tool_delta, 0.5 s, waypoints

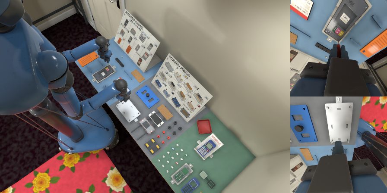R -140 1271 530, 0 100 -1, -68 0 -73, 0. L -297 1310 883, 0 100 0, -91 0 42, 14. Base. Camera 1407, 0 92 40, 100 0 0

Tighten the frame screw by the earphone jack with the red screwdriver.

R500499500500500500501 L499499496500500428487 B500500500
